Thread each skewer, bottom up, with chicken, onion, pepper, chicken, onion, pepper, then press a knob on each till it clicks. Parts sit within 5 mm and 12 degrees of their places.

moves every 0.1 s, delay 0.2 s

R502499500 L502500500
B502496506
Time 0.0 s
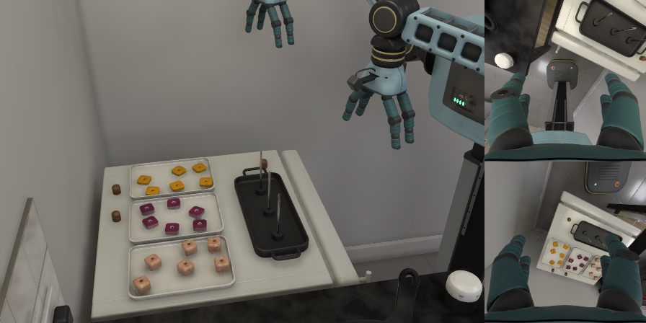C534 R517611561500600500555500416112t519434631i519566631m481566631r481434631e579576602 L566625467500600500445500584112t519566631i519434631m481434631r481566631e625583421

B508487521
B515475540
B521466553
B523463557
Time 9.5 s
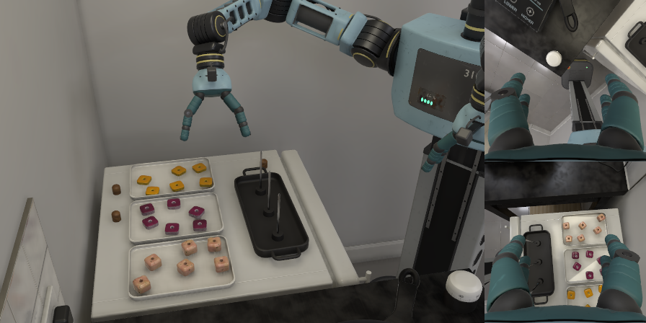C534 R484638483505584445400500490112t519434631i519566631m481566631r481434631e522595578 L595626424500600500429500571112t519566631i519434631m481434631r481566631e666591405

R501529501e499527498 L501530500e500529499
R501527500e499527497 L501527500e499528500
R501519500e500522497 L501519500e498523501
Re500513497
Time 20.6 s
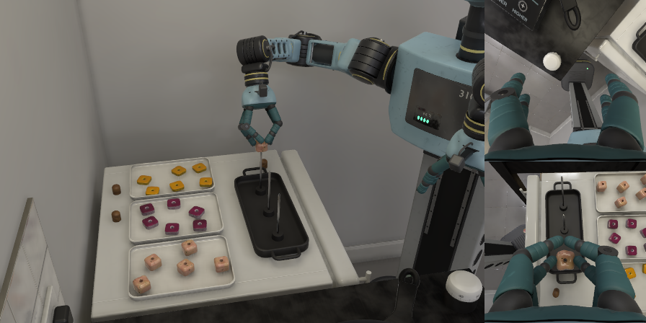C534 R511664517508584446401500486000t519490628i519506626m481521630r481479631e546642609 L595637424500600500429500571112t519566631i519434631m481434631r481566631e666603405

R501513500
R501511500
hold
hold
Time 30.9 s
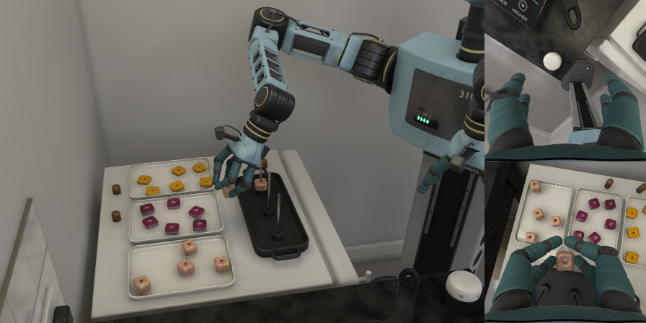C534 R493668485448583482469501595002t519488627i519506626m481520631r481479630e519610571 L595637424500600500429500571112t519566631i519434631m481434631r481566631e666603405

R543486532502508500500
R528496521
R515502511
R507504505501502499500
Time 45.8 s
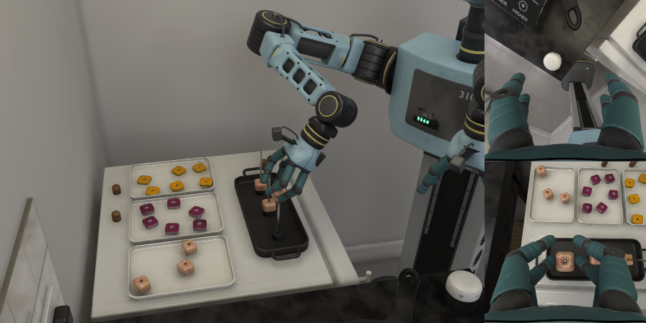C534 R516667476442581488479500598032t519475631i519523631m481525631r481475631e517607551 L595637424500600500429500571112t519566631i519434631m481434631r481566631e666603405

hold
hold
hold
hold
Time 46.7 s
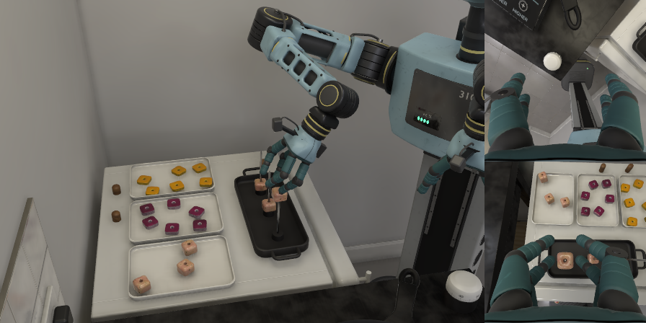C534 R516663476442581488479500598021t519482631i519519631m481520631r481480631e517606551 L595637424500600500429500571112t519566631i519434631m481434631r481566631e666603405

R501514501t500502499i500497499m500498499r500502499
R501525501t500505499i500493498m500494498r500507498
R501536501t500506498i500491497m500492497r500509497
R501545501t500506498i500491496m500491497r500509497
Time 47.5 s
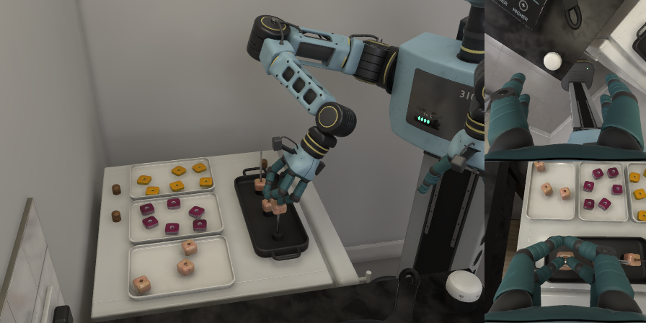C534 R516678475442581488480500598000t519492628i519505627m481509628r481492628e516612547 L595637424500600500429500571112t519566631i519434631m481434631r481566631e666603405

R499534501t500495502i500508503m500506503r500494503e498514492
R499523501m500506504r500493504e499509494
Rm500506504r500493504
Rm500506503r500493503
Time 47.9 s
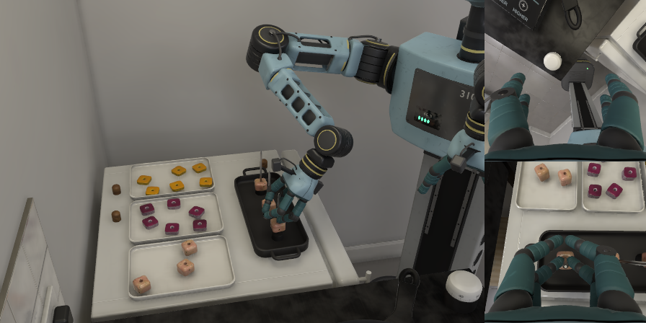C534 R516690475442581488480500598006t519488630i519510630m481511629r481490629e515616544 L595637424500600500429500571112t519566631i519434631m481434631r481566631e666603405

Rr500493503
Rm500507503r500492503
Rm500508503
Rr500491503
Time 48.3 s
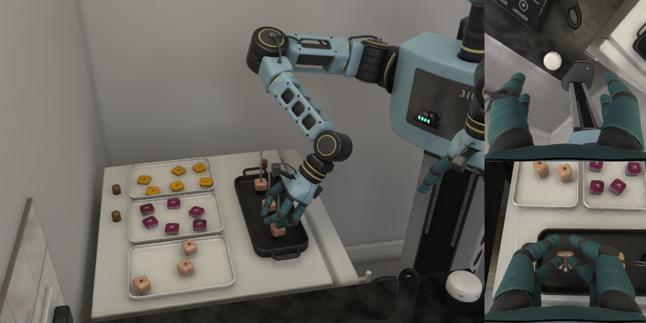C534 R516691476442581488479500598010t519487631i519513631m481511630r481489630e515616544 L595637424500600500429500571112t519566631i519434631m481434631r481566631e666603405

Rm500509503r500491503
Rr500490503
Rm500510503
Rr500490503
Rm500510503r500490503
Rm500511503r500490503
R499504502t500492500i500508500m500519502r500482502
R499501502t500482500i500518500m500532500r500468500
R499495502m500533499r500473499
R500482501i500511500m500517499r500492499
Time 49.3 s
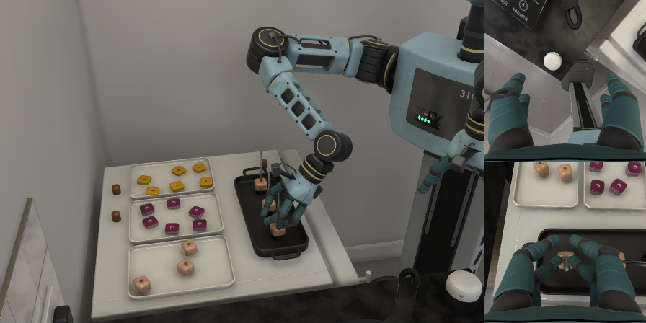C534 R516691475442581488479500598018t519482631i519517631m481517631r481479632e515616544 L595637424500600500429500571112t519566631i519434631m481434631r481566631e666603405

R501467501500499500500m500498499r500505499
R501448501500495499500m500490500
R498434501500490498500r500505500
R488428505501484497500r500503500
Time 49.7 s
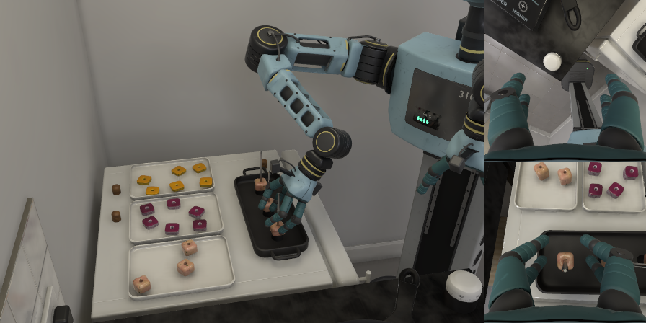C534 R516685476442581488479500598045t519469631i519530631m481538631r481465631e515613547 L595637424500600500429500571112t519566631i519434631m481434631r481566631e666603405

R474434511502480495500m500497500
R456461519503476495500
R442492525503473494500
R434520528504471494500
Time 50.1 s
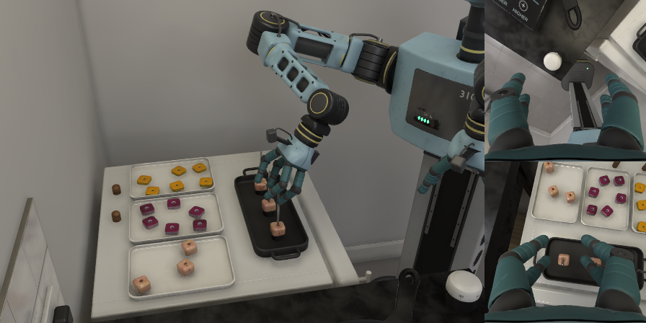C534 R511665477448583480463500593046t519469631i519531631m481532631r481469631e517609563 L595637424500600500429500571112t519566631i519434631m481434631r481566631e666603405

R433537529504470495500
R434546529504470496500e508524531
R436550528504471496500
R438551528504474497500
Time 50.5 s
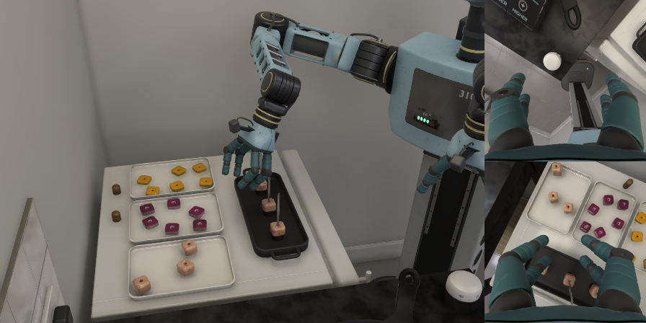C534 R492670485463588470437500577046t519469631i519531631m481531631r481469631e520619579 L595637424500600500429500571112t519566631i519434631m481434631r481566631e666603405

R443550526504477498500
R454547521503482499500
R468541515503487500500
R482531508
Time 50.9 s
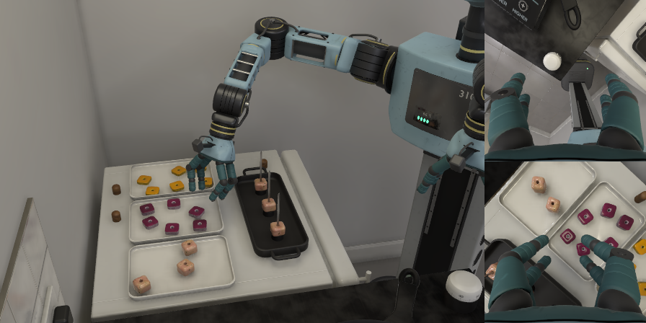C534 R473685493476591465418500557046t519469631i519531631m481531631r481469631e520623580 L595637424500600500429500571112t519566631i519434631m481434631r481566631e666603405

R493521504
hold
hold
R502501500500500500500
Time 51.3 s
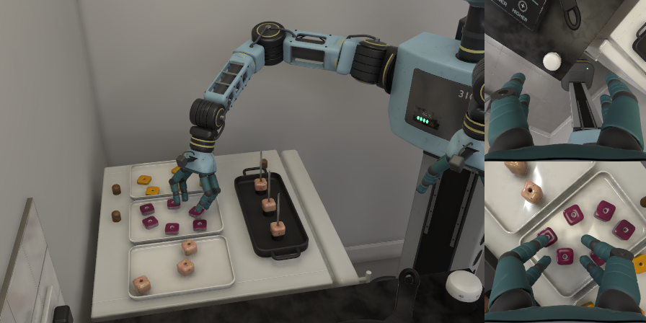C534 R467695496479591465413500549046t519469631i519531631m481531631r481469631e519624578 L595637424500600500429500571112t519566631i519434631m481434631r481566631e666603405

hold
hold
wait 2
R501500500
R501505500
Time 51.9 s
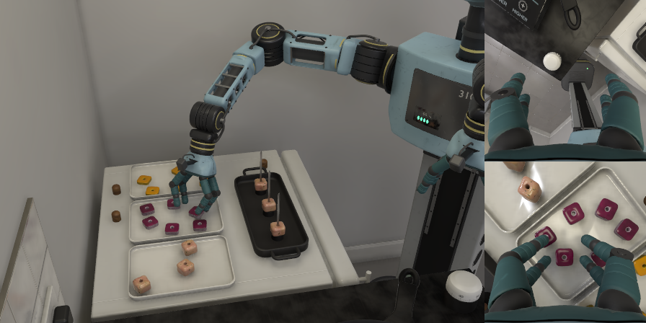C534 R467696496479591465413500549046t519469631i519531631m481531631r481469631e519624578 L595637424500600500429500571112t519566631i519434631m481434631r481566631e666603405

R501510499
R502513499500499500500
R502512499
R502508500
hold
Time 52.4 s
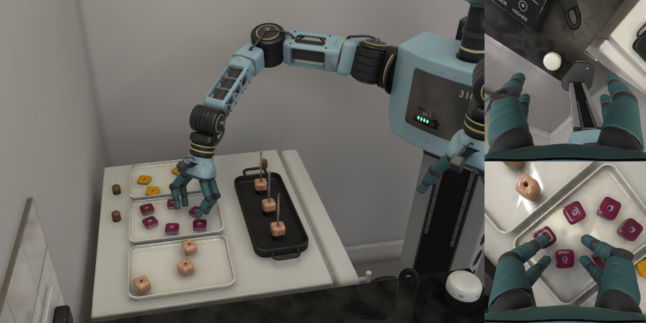C534 R467699496480591465413500549046t519469631i519531631m481531631r481469631e518625577 L595637424500600500429500571112t519566631i519434631m481434631r481566631e666603405

hold
hold
hold
R501500500t500512500i500488500m500488500r500512500
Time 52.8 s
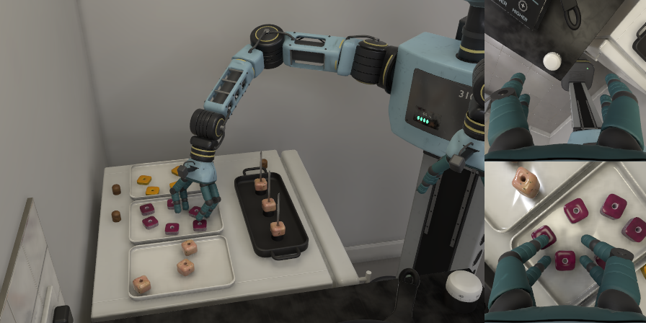C534 R467701496480591465413500549046t519469631i519531631m481531631r481469631e518626577 L595637424500600500429500571112t519566631i519434631m481434631r481566631e666603405

R501502500
Rt500512500i500488500m500488500r500512500
Rt500501499i500498499m500497499r500503499
R500502501t500501499i500496498m500493497r500508497
R500502501500500500500t500504497i500491496m500487495r500514495
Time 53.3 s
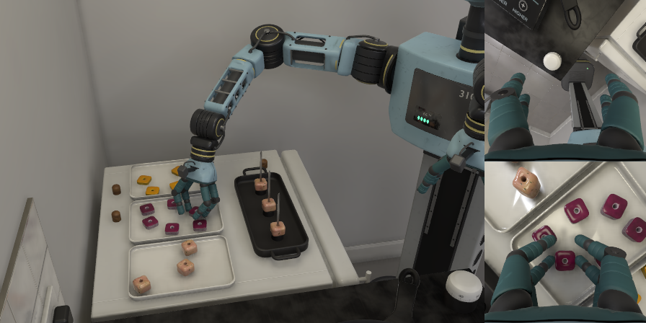C534 R467701496480591464413500549022t519481631i519519631m481523632r481476632e518626576 L595637424500600500429500571112t519566631i519434631m481434631r481566631e666603405

Rt500506498i500489496m500485495r500516495
Ri500492497
R501499501
R503490502500499500500i500499500
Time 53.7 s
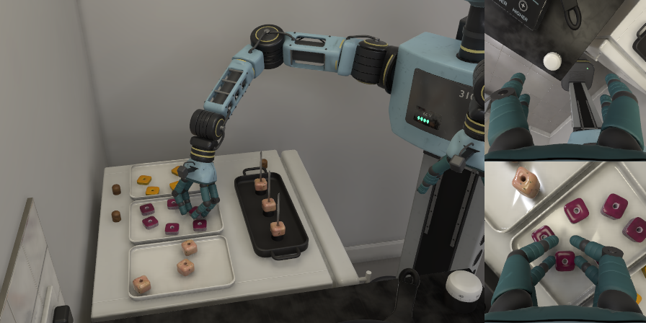C534 R467701496480591464413500549010t519485628i519511627m481522630r481477630e518626576 L595637424500600500429500571112t519566631i519434631m481434631r481566631e666603405

R507477504500497500500
R518460509500491500500
R532447516500484500500
R545440522500477500500
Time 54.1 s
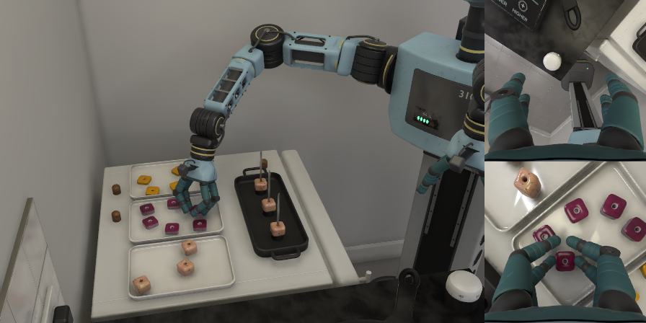C534 R468698497481591464412500547007t519486628i519509627m481522630r481478630e519625579 L594637424500600500429500571112t519566631i519434631m481434631r481566631e666603405

R554438526500472500500
R559439529500469500500
R562441530500467500500
R565448532500468499500
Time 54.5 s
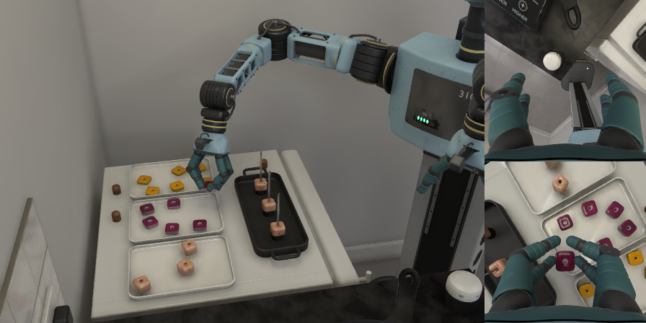C534 R481680503489591460403500526007t519486628i519509627m481522630r481478630e527626593 L595637424500600500429500571112t519566631i519434631m481434631r481566631e666603405

R565457532501470499500e525517526
R559474530501476499500
R548490524501482499500
R532503516
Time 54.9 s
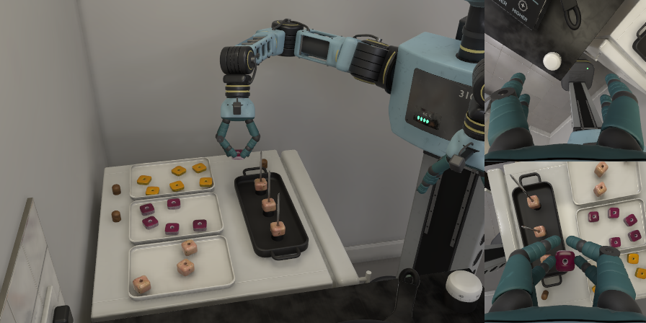C534 R501664512502591459400499494007t519486628i519509627m481522630r481478630e535631602 L595637424500600500429500571112t519566631i519434631m481434631r481566631e666603405

R518508508
R508507504
hold
hold
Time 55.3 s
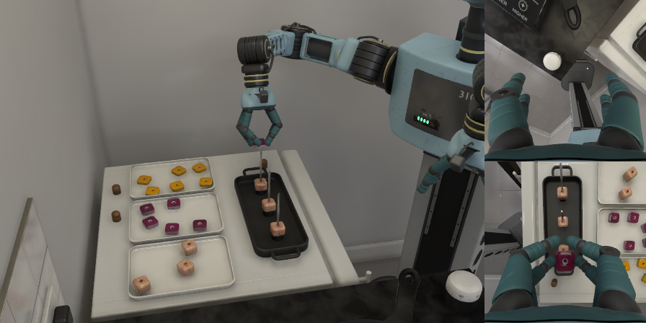C534 R511664517507591460402499482007t519486628i519509627m481522630r481478630e539634606 L595637424500600500429500571112t519566631i519434631m481434631r481566631e666603405

hold
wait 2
R502502499
R502504498
R502508498
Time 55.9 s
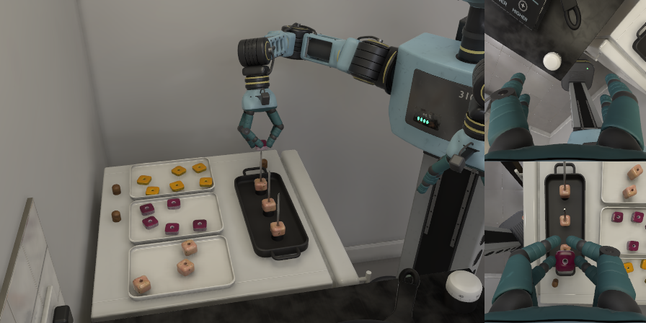C534 R511665517508591460402500482007t519486628i519509627m481522630r481478630e539634606 L595637424500600500429500571112t519566631i519434631m481434631r481566631e666603405

R502510498
R502511499
R502511500
R501510500500501500500
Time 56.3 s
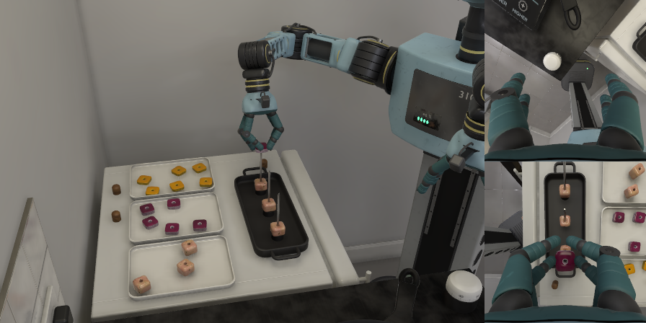C534 R511667516508591460402500482007t519486628i519509627m481522630r481478630e539634606 L595637424500600500429500571112t519566631i519434631m481434631r481566631e666603405

R501510501
hold
hold
hold
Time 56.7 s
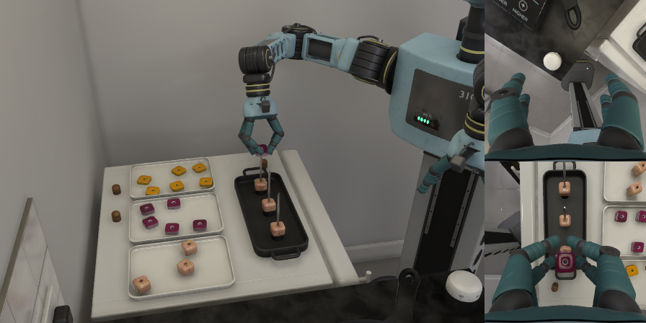C534 R512670516507591460402500482007t519486628i519509627m481522630r481478630e540634606 L595637424500600500429500571112t519566631i519434631m481434631r481566631e666603405

hold
R501501500m500486496r500514496
R501499500t500497501i500504502m500490498r500509498
R501494500t500491502i500512503m500499499r500501499
R501488501t500487503i500517504m500504501r500495501
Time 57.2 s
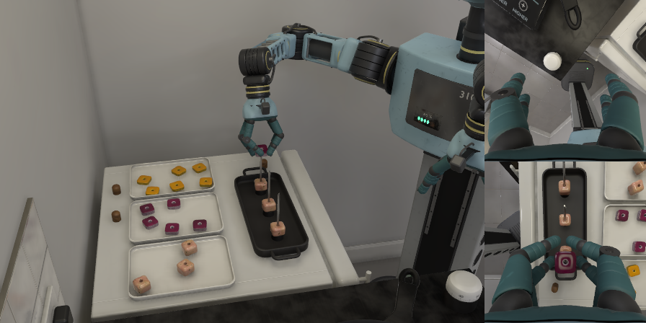C534 R512671516507591460402500482007t519486628i519509627m481522630r481478630e540634606 L595637424500600500429500571112t519566631i519434631m481434631r481566631e666603405

R501482500i500515503m500505501r500495501
R502479501t500494501m500505501r500496501
R502484500m500502500r500498500
hold
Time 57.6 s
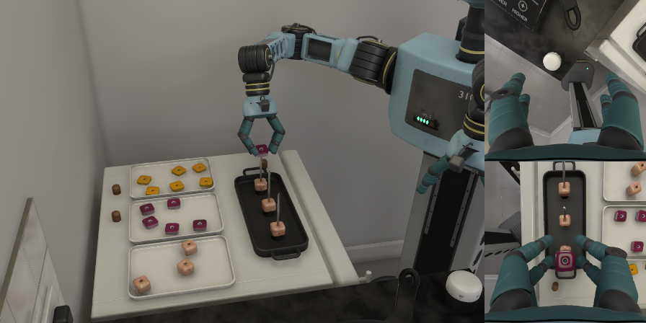C534 R511667516507591460402500483035t519474631i519525631m481526631r481473631e539634606 L595637424500600500429500571112t519566631i519434631m481434631r481566631e666603405

hold
R501498500
hold
hold
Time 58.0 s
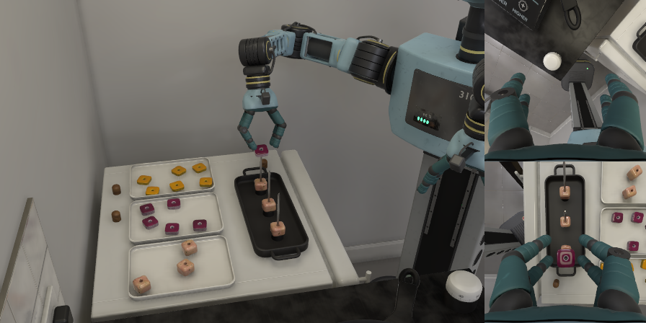C534 R512664516507591460402500482039t519472631i519527631m481527631r481472631e539633605 L595637424500600500429500571112t519566631i519434631m481434631r481566631e666603405

hold
R501500500t500506500i500494500m500494500r500506500
R501502500t500512500i500488500m500488500r500512500
R501503500t500512500i500487500m500488500r500512500
R501505500t500503499i500496499m500496499r500504499
R501510501t500506498i500491497m500491497r500509497
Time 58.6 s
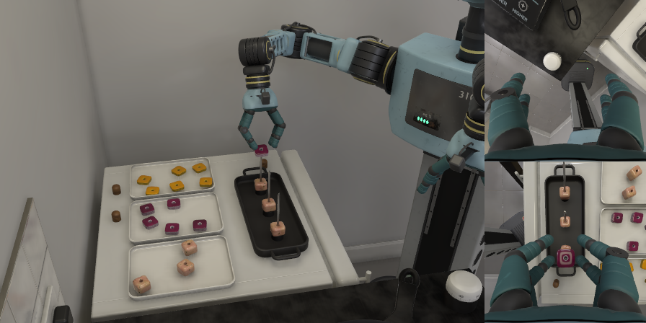C534 R512664516507591460402500482024t519481631i519520631m481520631r481479631e539633605 L595637424500600500429500571112t519566631i519434631m481434631r481566631e666603405

R501518501t500502499i500497499m500498499r500502499e502505500
R502530501t500505499i500493498m500494498r500506498e505507503
R502543500t500505499i500493498m500493498r500507498e506508504
R501552501i500492498m500491498r500508498
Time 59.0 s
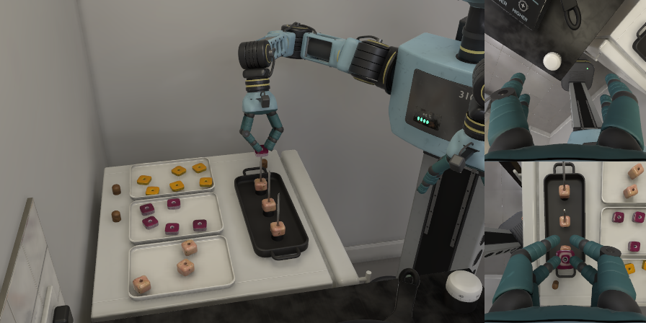C534 R512667516507591460402500482011t519486630i519513630m481514630r481485630e540634606 L595637424500600500429500571112t519566631i519434631m481434631r481566631e666603405

R501555500t500504499i500493498m500491498r500508498
R501549500t500504499i500494498m500492498r500508499
R502540501t500496502i500508503m500505503r500495504
R502528501t500495502m500507504r500494504
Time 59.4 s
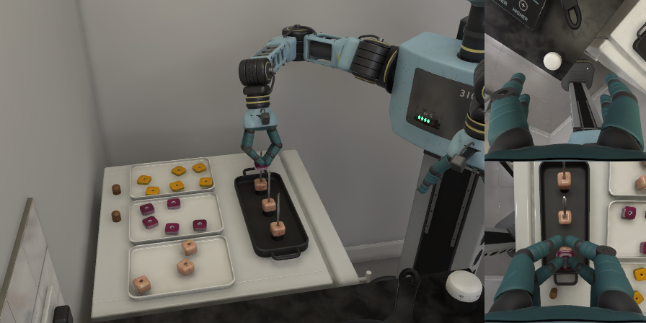C534 R511681516507591460402500482000t519491629i519505628m481508628r481491628e541635607 L595637424500600500429500571112t519566631i519434631m481434631r481566631e666603405

Rm500508505r500492505
Rm500508504r500491504
Rm500508504r500491504
Rm500509504r500490504
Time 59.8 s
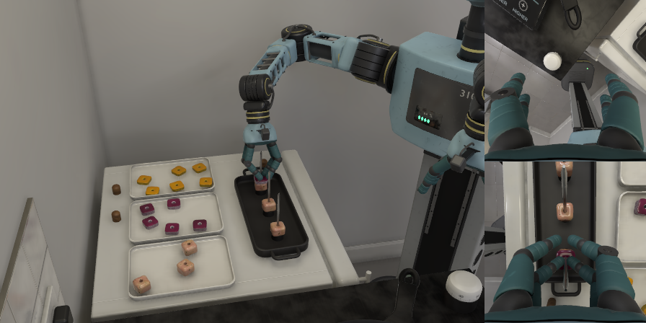C534 R512689516507592460402500482010t519487631i519513631m481510629r481491629e541635607 L595637424500600500429500571112t519566631i519434631m481434631r481566631e666603405

Rm500510504r500489504
Rt500494500i500506500m500517503r500482503
R501501499t500482500i500518500m500532502r500467502
R501496499m500535501r500464501
R501486499i500512500m500530499r500473499
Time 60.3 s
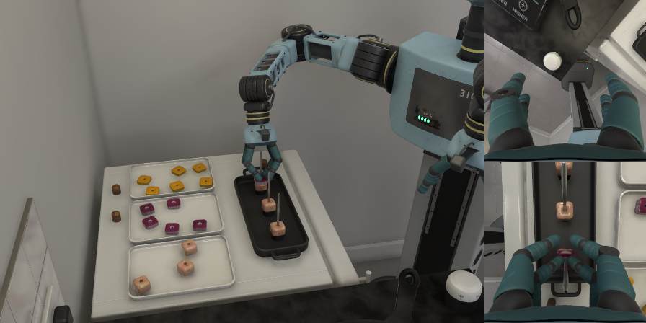C534 R512689517507592461402500482017t519483631i519516631m481513630r481487630e541635607 L595637424500600500429500571112t519566631i519434631m481434631r481566631e666603405

R501471500m500503499r500499499
R502454501m500492499r500509499
R500440499500501500500m500489500r500511500
R491434491500502500500m500493500
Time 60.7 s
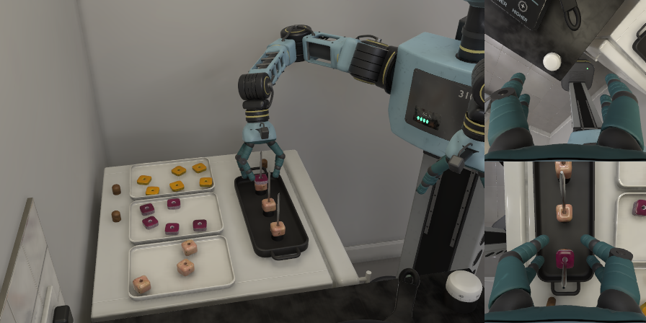C534 R511684516507591460402500482046t519469631i519531631m481541631r481460631e541635607 L594637424500600500429500571112t519566631i519434631m481434631r481566631e666603405

R480439481500503500500m500496500
R466464468500504500500
R456493459500504500500
R451520454500505500500
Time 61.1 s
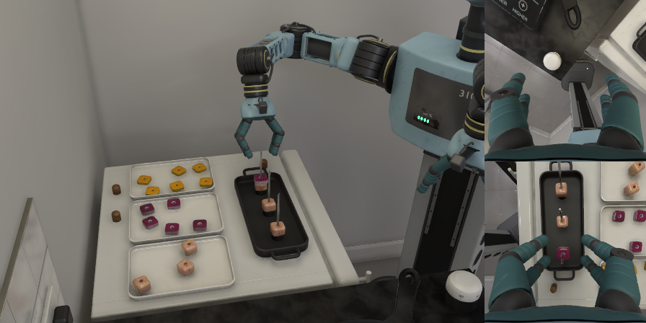C534 R508665513506591460401500485046t519469631i519531631m481532631r481468631e534630602 L595637424500600500429500571112t519566631i519434631m481434631r481566631e666603405

R450537453499505500500e468480453
R450546455499505501500e470483449
R451550456499505501500e473487446
R452551459500504502500
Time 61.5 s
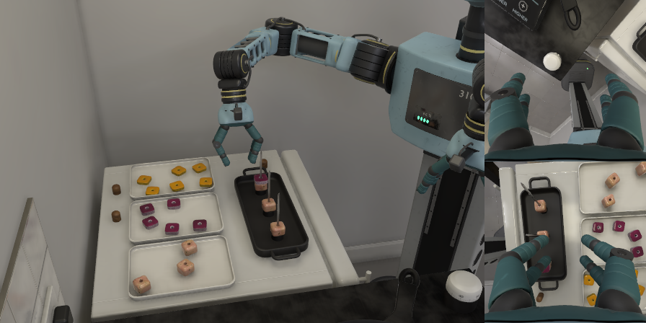C534 R493670500506591460401502489046t519469631i519531631m481531631r481469631e523623588 L595637424500600500429500571112t519566631i519434631m481434631r481566631e666603405

R456550461500504502500
R465547469
R475541478499503502500
R486531488
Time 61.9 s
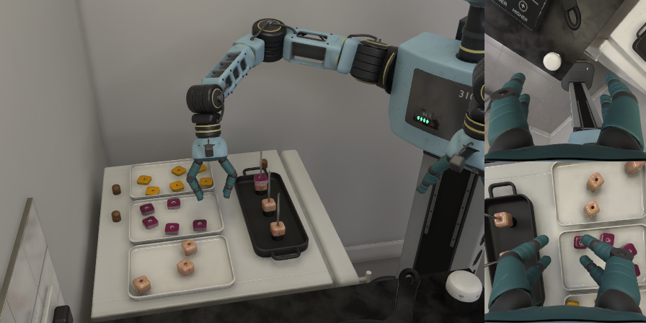C534 R478686487505592460400502493046t519469631i519531631m481531631r481469631e516622570 L595637424500600500429500571112t519566631i519434631m481434631r481566631e666603405

R494521495
R498512498
R501506500500500501500
R501502500
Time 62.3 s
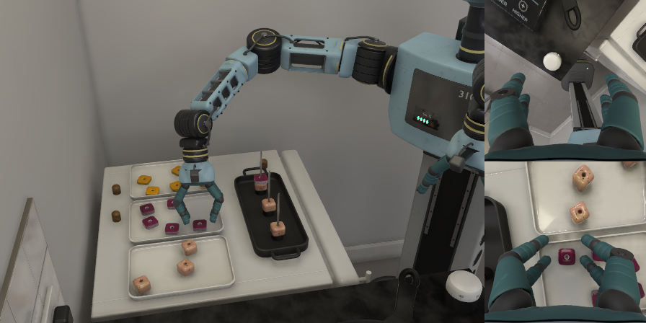C534 R472695483503591459400501495046t519469631i519531631m481531631r481469631e515625565 L595637424500600500429500571112t519566631i519434631m481434631r481566631e666603405

hold
hold
hold
R500505501
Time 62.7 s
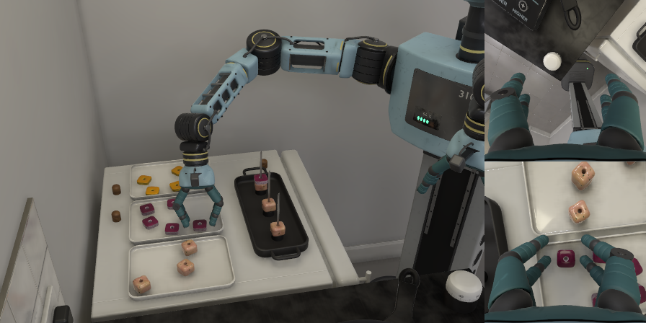C534 R472696483503591459400501495046t519469631i519531631m481531631r481469631e515625565 L595637424500600500429500571112t519566631i519434631m481434631r481566631e666603405

R500510501500501501500
R500513501
R500512501
hold
hold
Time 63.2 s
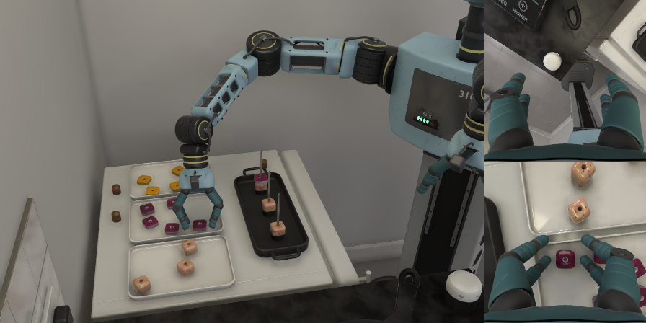C534 R472699483502591459400500496046t519469631i519531631m481531631r481469631e515626564 L595637424500600500429500571112t519566631i519434631m481434631r481566631e666603405

hold
hold
R501501500t500512500i500488500m500488500r500512500
R501502500
Rt500512500i500488500m500488500r500512500
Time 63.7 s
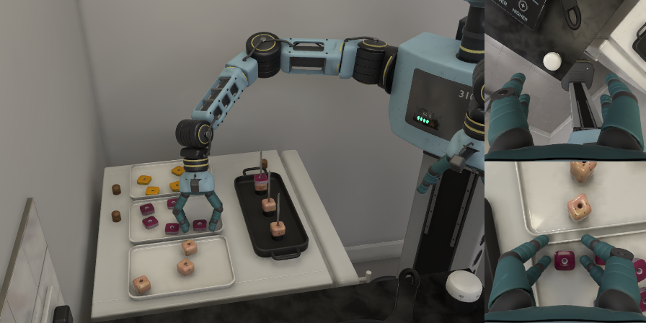C534 R472701483502591459400500496046t519469631i519531631m481531631r481469631e515626564 L595637424500600500429500571112t519566631i519434631m481434631r481566631e666603405

Rt500501499i500497499m500497499r500504499
Rt500502498i500495497m500492497r500509497
Rt500505497i500491496m500487495r500514495
Rt500507498i500489496m500485495r500516495
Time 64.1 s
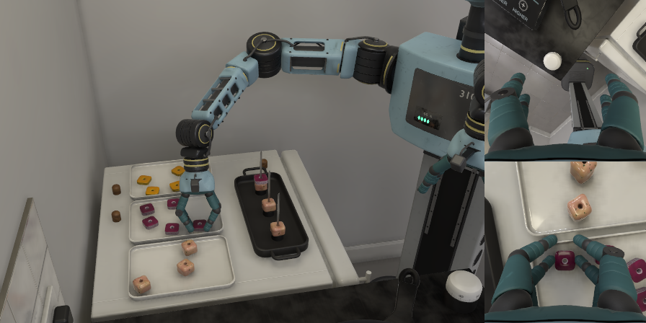C534 R472701483502591459400500496023t519481630i519519631m481523631r481476632e514626564 L595637424500600500429500571112t519566631i519434631m481434631r481566631e666603405

R501502501
R502501501t500502500i500496499
R503492502
R506479502500499500500
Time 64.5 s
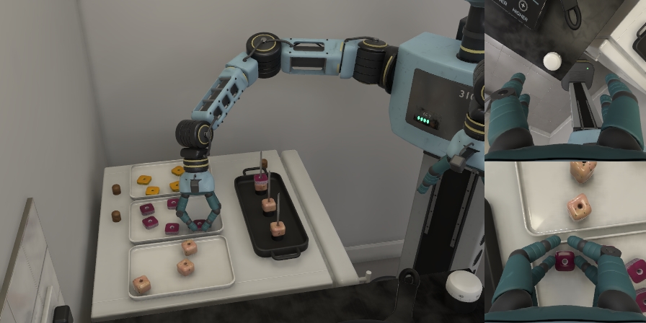C534 R472701483502591459400500496006t519487628i519509627m481521630r481477631e515626564 L595637424500600500429500571112t519566631i519434631m481434631r481566631e666603405

R517461505500498500500e504484517
R531445509500497500500
R545436513500495500500
R553433515500494500500
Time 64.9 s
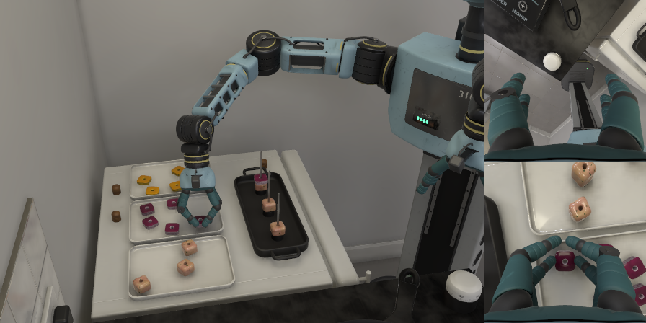C534 R474694483502591460400500495005t519487628i519508627m481521630r481478631e516623569 L594637424500600500429500571112t519566631i519434631m481434631r481566631e666603405

R558434517500493500500
R560436517500493500500
R564444519500493500500
R567455520500494499500
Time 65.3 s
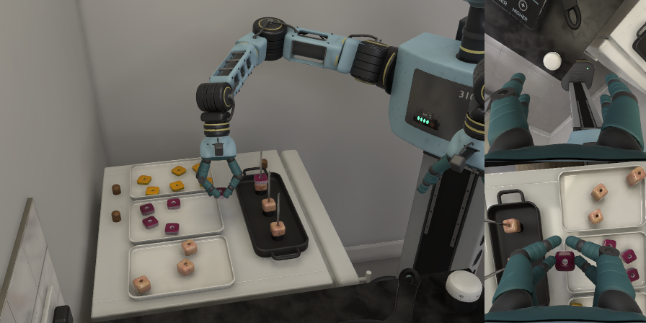C534 R490674488504591459401499489005t519487628i519508627m481521630r481478631e520620581 L595637424500600500429500571112t519566631i519434631m481434631r481566631e666603405

R562477518501495499500
R551497515501496499500
R534509510
R518512506
